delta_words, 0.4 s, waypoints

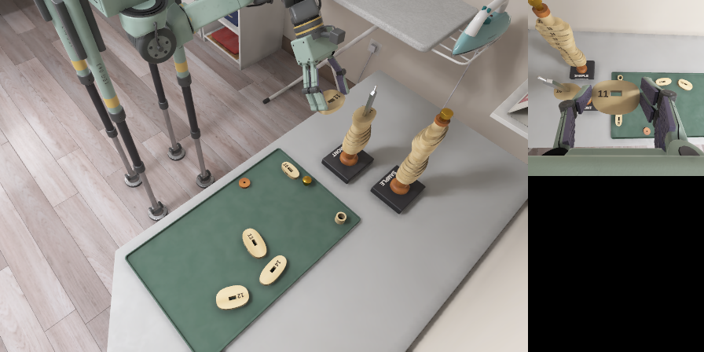R 177 587 623, 40 77 -50, -75 -4 -67, 77. Base. Camera 937, 3 83 56, 100 -4 0

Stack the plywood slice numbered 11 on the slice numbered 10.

R right 123 up 11 away 67 tipaway 0 close 8 B500500500
